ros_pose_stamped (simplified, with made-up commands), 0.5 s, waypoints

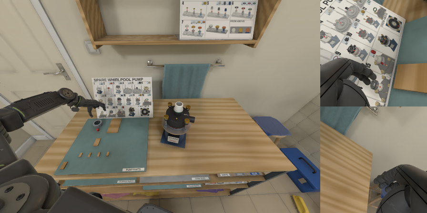R 418 -383 383, 0 0 -100, 100 0 0, 81, tips 13 -10 103, 18 89 104, 3 90 105, -11 90 102, -24 88 86. L 473 560 123, 0 -1 -100, -91 41 0, 70, tips 13 2 104, 20 -80 106, 5 -80 105, -8 -34 55, -18 -32 50. Base. Head 18 42. Camera 132 27 616, 71 23 -67, 31 -95 0
right_pose: {position: {x: 0.4184, y: -0.3832, z: 0.3831}, orientation: {x: -0.707, y: -0.707, z: 0.000, w: 0.001}}
right_gripper: {position: 0.0806}
right_thumb: {thumb_x: 0.0125, thumb_y: -0.0104, thumb_z: 0.1033}
right_index: {index_x: 0.0178, index_y: 0.0890, index_z: 0.1043}
right_middle: {middle_x: 0.0033, middle_y: 0.0896, middle_z: 0.1053}
right_ring: {ring_x: -0.0106, ring_y: 0.0899, ring_z: 0.1022}
right_little: {little_x: -0.0237, little_y: 0.0878, little_z: 0.0858}
left_pose: {position: {x: 0.4731, y: 0.5601, z: 0.1228}, orientation: {x: 0.541, y: -0.841, z: 0.005, w: 0.003}}
left_gripper: {position: 0.0697}
left_thumb: {thumb_x: 0.0125, thumb_y: 0.0019, thumb_z: 0.1045}
left_index: {index_x: 0.0203, index_y: -0.0805, index_z: 0.1055}
left_middle: {middle_x: 0.0053, middle_y: -0.0804, middle_z: 0.1051}
left_ring: {ring_x: -0.0085, ring_y: -0.0340, ring_z: 0.0553}
left_little: {little_x: -0.0180, little_y: -0.0324, little_z: 0.0498}
base: {forward: 0.0000, left: 0.0000, turn_left: 0.000}
head: {pan: 0.313, tilt: 0.731}

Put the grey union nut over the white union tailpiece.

right_pose: {position: {x: 0.4185, y: -0.3833, z: 0.3831}, orientation: {x: -0.707, y: -0.707, z: 0.000, w: 0.001}}
left_pose: {position: {x: 0.4510, y: 0.5893, z: 0.0780}, orientation: {x: 0.573, y: -0.820, z: 0.000, w: 0.002}}
left_gripper: {position: 0.0694}
left_thumb: {thumb_x: 0.0126, thumb_y: 0.0015, thumb_z: 0.1045}
left_index: {index_x: 0.0203, index_y: -0.0802, index_z: 0.1055}
left_middle: {middle_x: 0.0053, middle_y: -0.0802, middle_z: 0.1050}
left_ring: {ring_x: -0.0085, ring_y: -0.0340, ring_z: 0.0555}
left_little: {little_x: -0.0178, little_y: -0.0324, little_z: 0.0496}
